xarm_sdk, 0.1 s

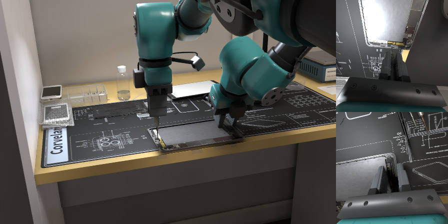R 809 -116 22, 45 -14 -88, -29 -96 0, 24. L 830 62 81, 0 1 -100, -94 35 0, 10. Camera 123 465 393, 80 -48 -37, -53 -85 -4
right.set_servo_cartesian([809.3, -116.4, 21.5, 179.9, -28.4, -16.6])
right.set_gripper_position(221)
left.set_servo_cartesian([830.4, 62.3, 81.0, 180.0, 0.4, -110.7])
left.set_gripper_position(90)

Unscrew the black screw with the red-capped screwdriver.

right.set_servo_cartesian([809.3, -116.4, 21.5, 179.8, -28.4, -16.5])
right.set_gripper_position(4)
left.set_servo_cartesian([830.8, 62.2, 78.1, 180.2, 0.1, -83.3])
left.set_gripper_position(0)
